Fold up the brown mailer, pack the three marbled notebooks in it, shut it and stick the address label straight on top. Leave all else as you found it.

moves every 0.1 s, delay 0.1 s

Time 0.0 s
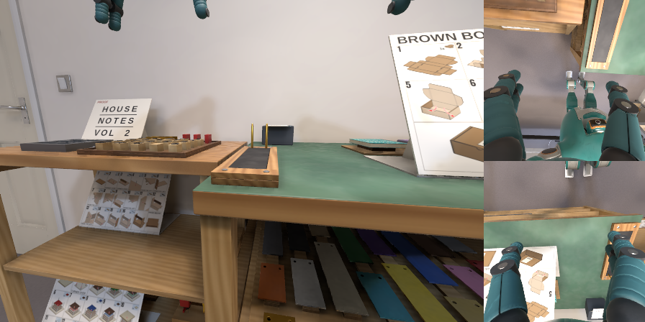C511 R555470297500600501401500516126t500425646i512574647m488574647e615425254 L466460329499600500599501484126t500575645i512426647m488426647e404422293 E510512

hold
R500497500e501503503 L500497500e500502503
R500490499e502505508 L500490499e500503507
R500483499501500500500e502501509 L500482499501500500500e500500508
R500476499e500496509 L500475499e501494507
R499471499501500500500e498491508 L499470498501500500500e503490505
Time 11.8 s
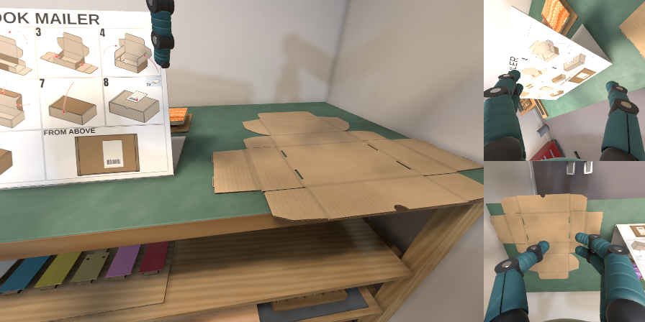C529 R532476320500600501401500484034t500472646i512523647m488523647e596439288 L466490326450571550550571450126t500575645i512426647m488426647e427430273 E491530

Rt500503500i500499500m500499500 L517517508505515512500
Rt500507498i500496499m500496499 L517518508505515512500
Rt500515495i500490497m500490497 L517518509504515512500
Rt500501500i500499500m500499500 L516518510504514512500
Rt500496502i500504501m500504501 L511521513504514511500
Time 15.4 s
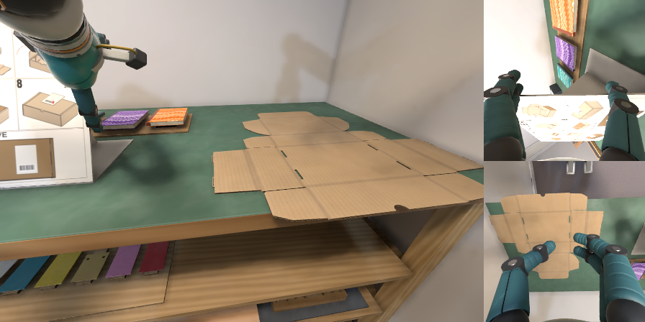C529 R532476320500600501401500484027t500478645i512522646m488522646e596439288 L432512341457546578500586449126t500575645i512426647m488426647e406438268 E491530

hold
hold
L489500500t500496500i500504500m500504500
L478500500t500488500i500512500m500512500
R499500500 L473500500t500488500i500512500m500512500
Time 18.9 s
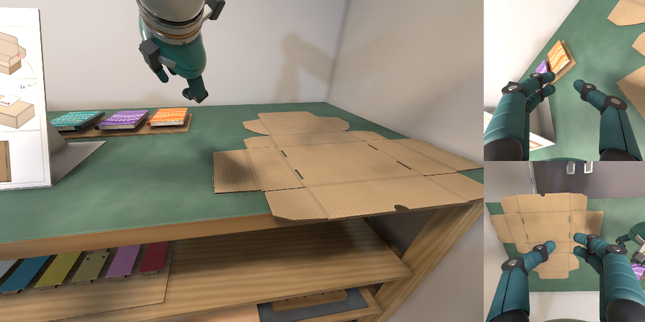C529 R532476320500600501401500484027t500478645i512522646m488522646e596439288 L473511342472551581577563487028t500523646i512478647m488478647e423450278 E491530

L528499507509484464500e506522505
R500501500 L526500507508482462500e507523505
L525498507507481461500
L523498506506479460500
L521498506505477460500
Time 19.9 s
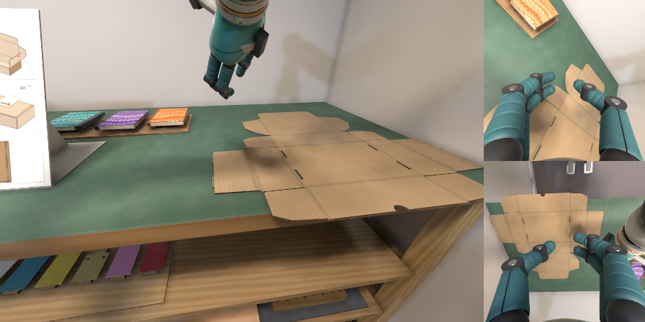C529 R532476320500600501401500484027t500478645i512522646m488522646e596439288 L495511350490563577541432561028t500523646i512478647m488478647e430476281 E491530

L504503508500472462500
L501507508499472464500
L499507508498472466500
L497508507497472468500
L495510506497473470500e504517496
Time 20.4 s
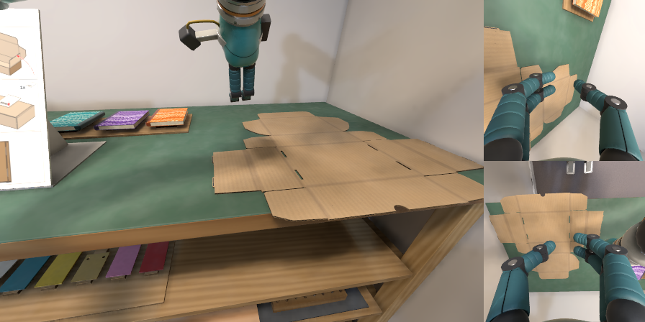C529 R532477320500600501401500484027t500478645i512522646m488522646e596439288 L495514353494570571467431565028t500523646i512478647m488478647e434489278 E491530

L494511505497474472500
L493511505497475474500
L493513504496476477500
L494513504496478479500
L494511503497480482500
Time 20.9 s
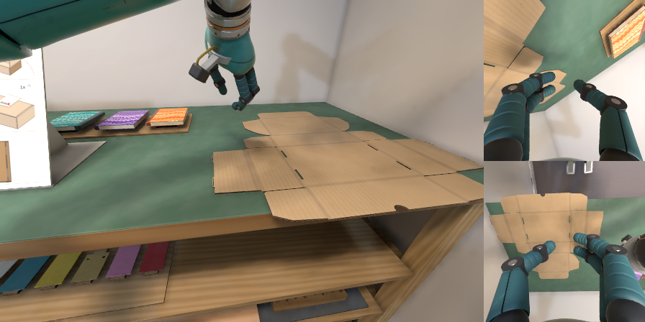C529 R532476320500600501401500484027t500478645i512522646m488522646e596439288 L492522356497577564414466538028t500523646i512478647m488478647e436497276 E491530

L494511502497482485500
L494510501497485487500
L495509500497488490500
L496506500498490492500
L498504500499493495500
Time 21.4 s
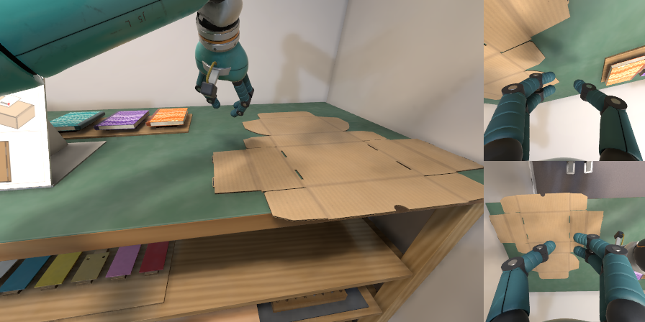C529 R532476320500600501401500484027t500478645i512522646m488522646e596439288 L489526356498580559403485517028t500523646i512478647m488478647e438502274 E491530

L499503501499497497500
hold
hold
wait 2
R500501502501501501500
R500503506502502501500
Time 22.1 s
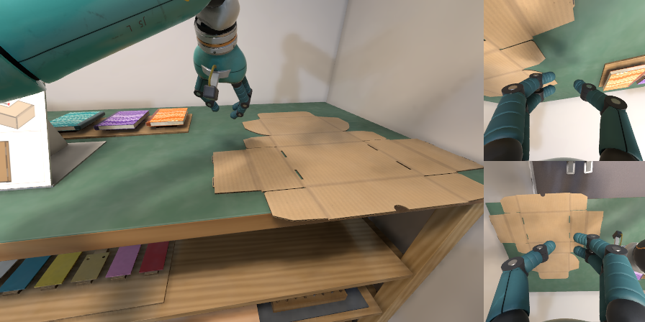C529 R532477320500600501401500484027t500478645i512522646m488522646e596439288 L489527356498581559402487515028t500523646i512478647m488478647e438503274 E491530

R500504510503503502500
R499506514504504503500 L500500500500499500500
R499507518506505504500
R500508523508506505500
R502509527509507506500
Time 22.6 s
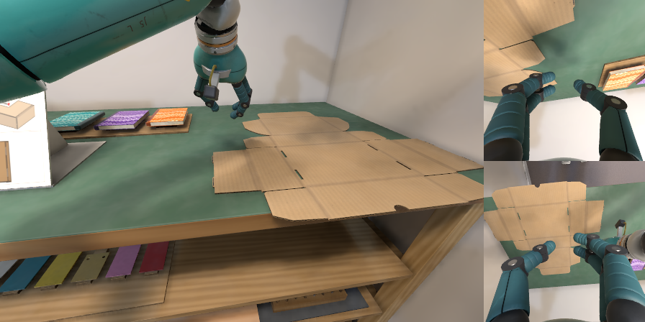C529 R531479328495599509401496491027t500477645i512522646m488522646e598441288 L489527356498581559402487514028t500523646i512478647m488478647e438503274 E491530

R503510531511508506500
R504510535513509507500 L500500500
R506510538514509507500
R510509541515509508500
R512508544517509508500
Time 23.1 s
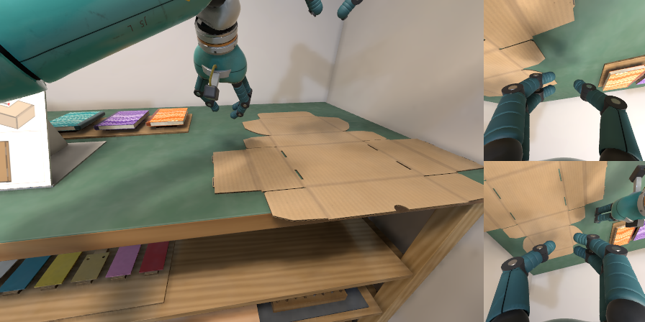C529 R534485349486593535402483506027t500477645i512522646m488522646e602447287 L489527356498581559402487514028t500523646i512478647m488478647e438503274 E491530

R516506545518509507500
R519505545520508507500e513517495
R522503545521507507500e514519494
R525501544522506506500 L500500500
R527499541523504504500
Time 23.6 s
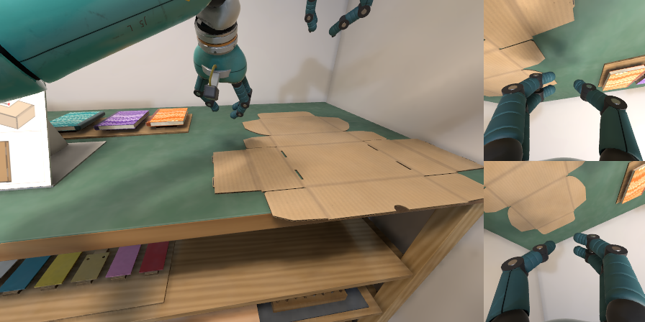C529 R545487374482572567406467510027t500477645i512522646m488522646e609455284 L489527356498581559402487514028t500523646i512478647m488478647e438503274 E491530

R527498536524502503500
R528497531524499502500
R527496525524497501500
R525497519523494499500
R520499511522491496500
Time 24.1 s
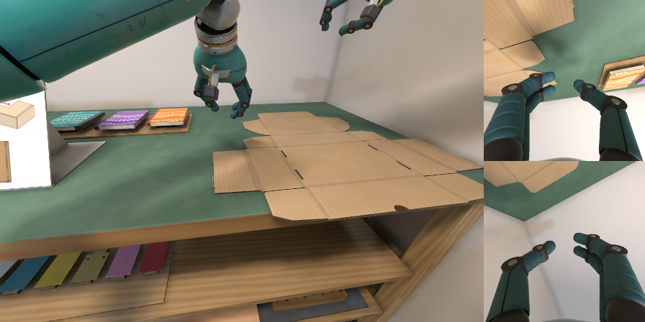C529 R558485389479541589407464495027t500477645i512522646m488522646e617464278 L489527356498581559402487514028t500523646i512478647m488478647e438503274 E491530

R514502503520488495500e515513485
R507506496517485494500e513511486
R499508489514482493500e512511486
R500499500500500500500
hold
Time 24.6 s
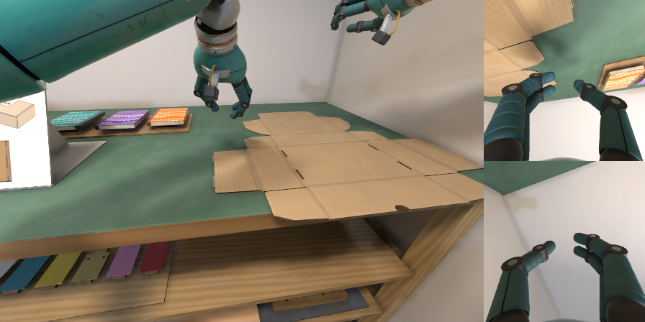C529 R562484391471524593407471478027t500477645i512522646m488522646e620467274 L489527356498581559402487514028t500523646i512478647m488478647e438503274 E491530

hold
L501500500
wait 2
Re500511500
Re500520499
R500502500500500500500e499524499
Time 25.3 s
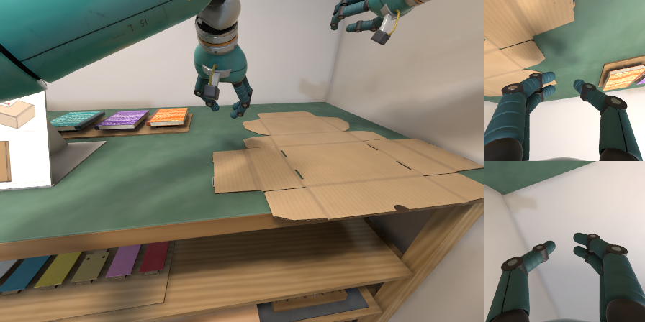C529 R562484391471524593407471478027t500477645i512522646m488522646e620471274 L489527356498581559402487514028t500523646i512478647m488478647e438503274 E491530

Re498524500
R501500500 L500500500
hold
hold
hold
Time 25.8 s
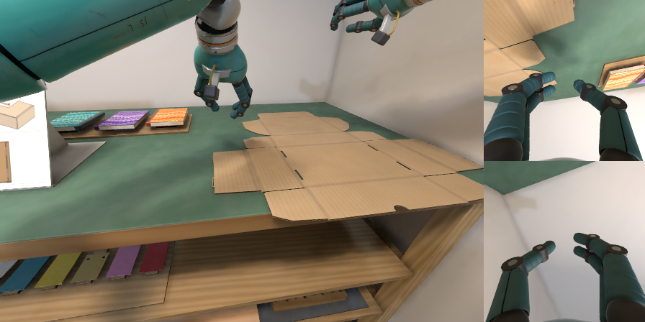C529 R562484391471524593407471478027t500477645i512522646m488522646e620472274 L489527356498581559402487514028t500523646i512478647m488478647e438503274 E491530

hold
R490503503
R479507505
R475508506
R476507506 L500500500
R476507506
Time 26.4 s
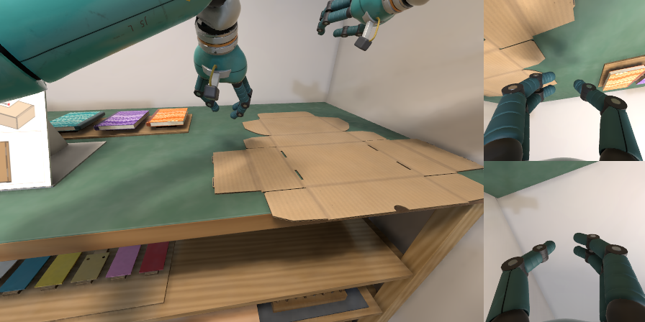C529 R551488394471524593407471478027t500477645i512522646m488522646e615477279 L489527356498581559402487514028t500523646i512478647m488478647e438503273 E491530

R477507506
R485504504
hold
hold
hold
hold
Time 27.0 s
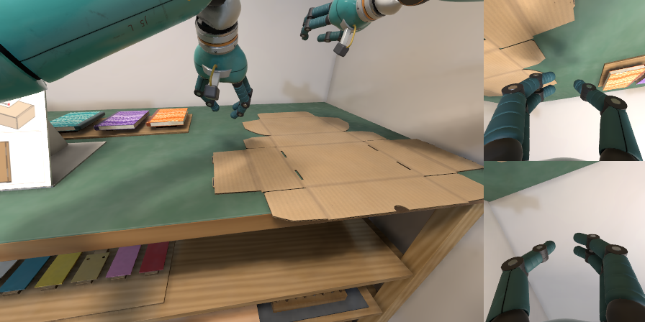C529 R546489395471524593407471478027t500477645i512522646m488522646e610480283 L489527356498581559402487514028t500523646i512478647m488478647e438503274 E491530

Re498511499
Re495522499
R499501500e492527499
Re490528499
R500499500e488528499
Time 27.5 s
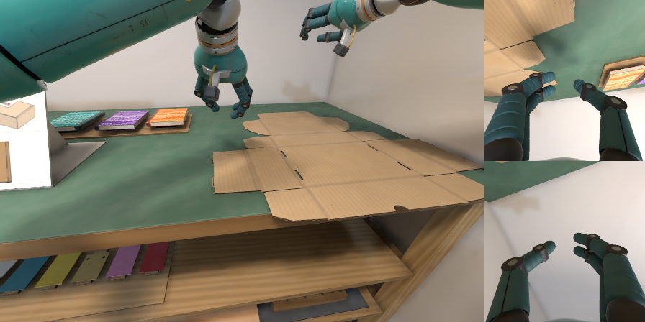C529 R546489395471524592407471478027t500477645i512522646m488522646e607490282 L489527356498581559402487514028t500523646i512478647m488478647e438503273 E491530

Re486528499
R500499500e483528499
Re480528499
R500499501e478527499
Re475527499
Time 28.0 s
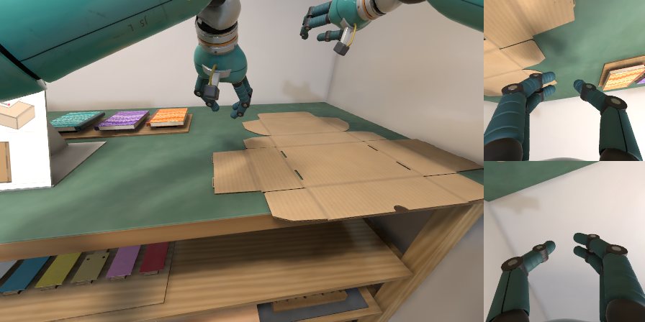C529 R546489395470524592407470478027t500477645i512522646m488522646e598505282 L489527356498581559402487514028t500523646i512478647m488478647e438503273 E491530

R500500500501500500500e474525499
R500500500e481516499
hold
hold
hold
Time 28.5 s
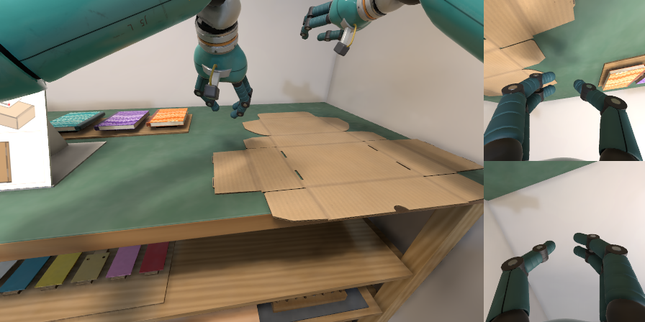C529 R546489395470524592407471478027t500477645i512522646m488522646e590512281 L489527356498581559402487514028t500523646i512478647m488478647e438503273 E491530

hold
R500500500
R501499500500501500500
R502498501501502501500
R504496502502503501500
R506494504503504502500e502499500
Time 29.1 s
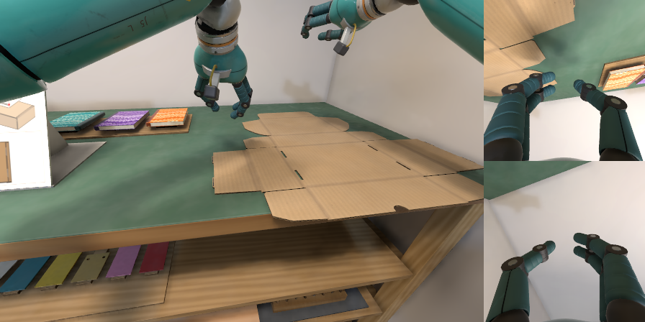C529 R547489396473522594407470480027t500477645i512522646m488522646e590512281 L489527356498581559402487514028t500523646i512478647m488478647e438503273 E491530

R509490505504505503500e503498500
R511487505506506504500e501499500
R512485505507507504500e501500500
R512483505508507505500e501500500
R513480504510508505500e501500500
